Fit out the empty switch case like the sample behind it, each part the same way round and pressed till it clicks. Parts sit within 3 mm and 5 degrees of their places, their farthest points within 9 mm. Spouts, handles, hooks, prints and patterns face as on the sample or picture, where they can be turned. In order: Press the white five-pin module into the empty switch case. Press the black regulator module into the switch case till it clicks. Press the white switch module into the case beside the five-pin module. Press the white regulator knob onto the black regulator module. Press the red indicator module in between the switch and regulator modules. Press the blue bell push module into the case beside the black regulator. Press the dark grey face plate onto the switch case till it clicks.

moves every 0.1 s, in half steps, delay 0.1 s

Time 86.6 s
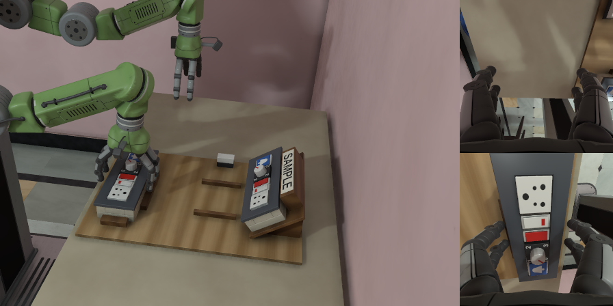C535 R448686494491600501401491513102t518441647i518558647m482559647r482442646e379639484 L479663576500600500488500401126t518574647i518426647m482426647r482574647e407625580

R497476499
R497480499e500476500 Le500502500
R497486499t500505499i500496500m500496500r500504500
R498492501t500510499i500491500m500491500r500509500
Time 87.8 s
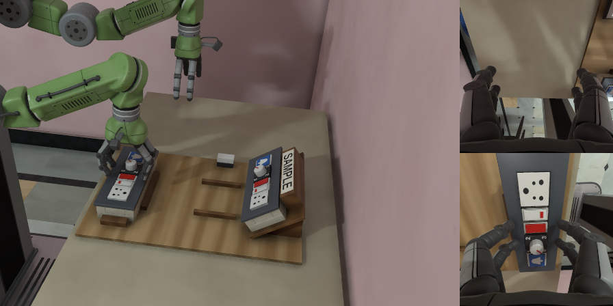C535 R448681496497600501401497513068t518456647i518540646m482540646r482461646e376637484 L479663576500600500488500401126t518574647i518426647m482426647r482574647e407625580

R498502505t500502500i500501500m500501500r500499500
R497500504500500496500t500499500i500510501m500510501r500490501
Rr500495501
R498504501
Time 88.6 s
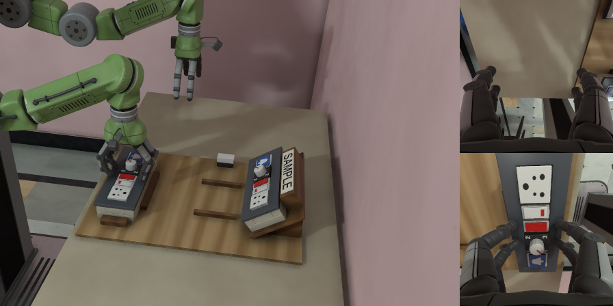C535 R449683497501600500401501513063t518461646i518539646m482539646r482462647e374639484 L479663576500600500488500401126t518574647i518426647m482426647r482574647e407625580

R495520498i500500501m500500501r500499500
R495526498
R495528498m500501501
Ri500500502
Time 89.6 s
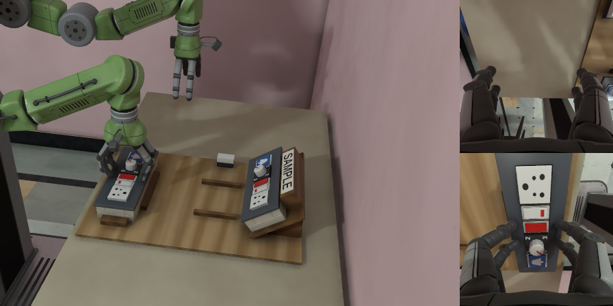C535 R448683497500600501401500513062t518461646i518539646m482538646r482461646e375639484 L479663576500600500488500401126t518574647i518426647m482426647r482574647e407625580

R497500499r500500501
R499490498m500503501r500500501
R506468499m500501500
R519444497i500500499m500499499
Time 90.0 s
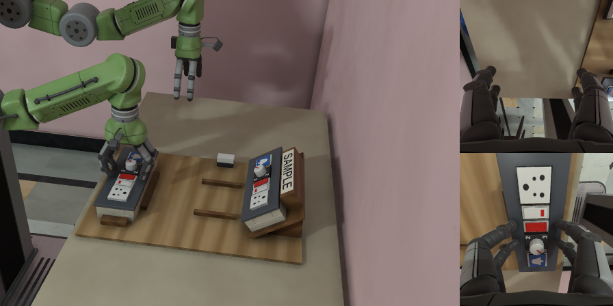C535 R449682497500600500401500513063t518461646i518540649m482540648r482461647e375639484 L480663576500600500488500401126t518574647i518426647m482426647r482574647e407625580

R545430494r500500499
R572424490i500500498
R592426488i500500499e599458510
R592438488
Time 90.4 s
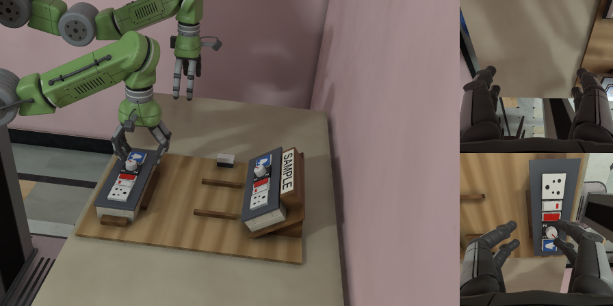C535 R460668496500600500401500513062t518461646i518539647m482539647r482461646e385631485 L479663576500600500488500401126t518574647i518426647m482426647r482574647e407625580

R570456491
R540472494
R514486497
hold
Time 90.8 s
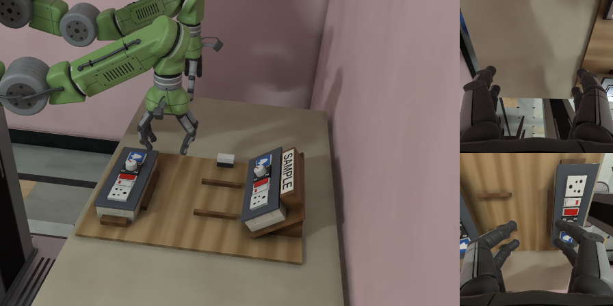C535 R473660494500600500401500513062t518461646i518539647m482539647r482461646e400624486 L480663576500600500488500401126t518574647i518426647m482426647r482574647e407625580

hold
hold
hold
hold
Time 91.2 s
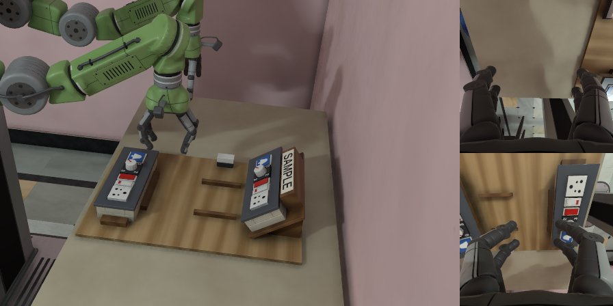C535 R473659494500600500401500513062t518461646i518539647m482539647r482461646e401624486 L479663576500600500488500401126t518574647i518426647m482426647r482574647e407625580

hold
R497502499
hold
hold
hold
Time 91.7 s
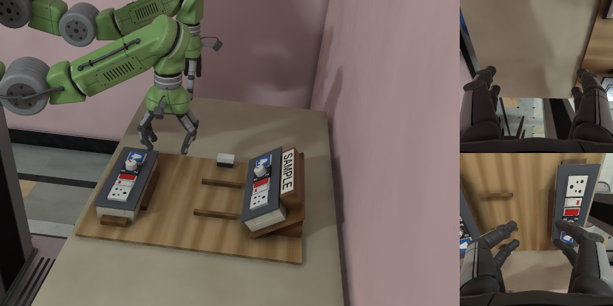C535 R473660494500600500401500513062t518461646i518539647m482539647r482461646e401624486 L479663576500600500488500401126t518574647i518426647m482426647r482574647e407625580

R498498501
hold
hold
hold
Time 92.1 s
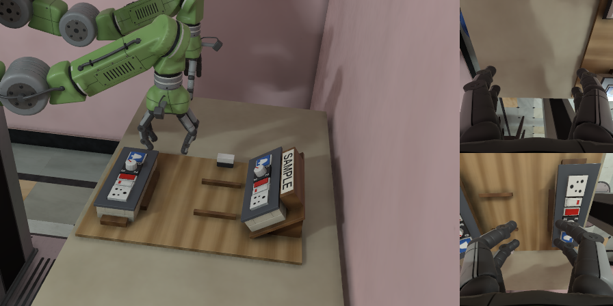C535 R473660494500600500401500513062t518461646i518539647m482539647r482461646e401624486 L479663576500600500488500401126t518574647i518426647m482426647r482574647e407625580

hold
hold
hold
hold
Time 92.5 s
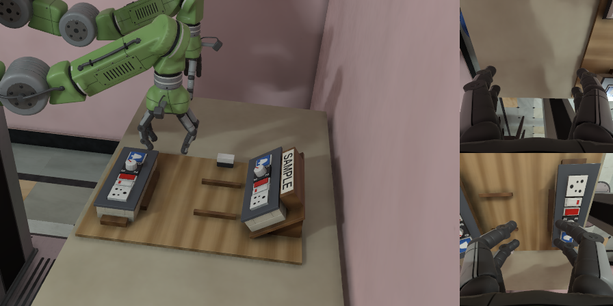C535 R473660494500600500401500513062t518461646i518539647m482539647r482461646e401624486 L479663576500600500488500401126t518574647i518426647m482426647r482574647e407625580

done
